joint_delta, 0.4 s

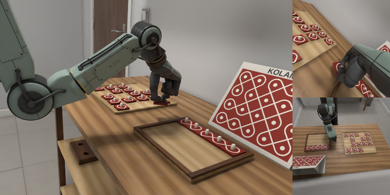R joints 19 10 114 13 -89 -18, 591 -107 76, 0 0 -100, 100 5 0, 0, tips 22 42 128, 24 68 130, 8 54 76, -13 51 68. Torso joints 583. Base. Camera 13 -619 340, 66 68 -31, 73 -68 7

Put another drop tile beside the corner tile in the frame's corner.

R599545418637459281500t501506498i501494497m500500500r500500500
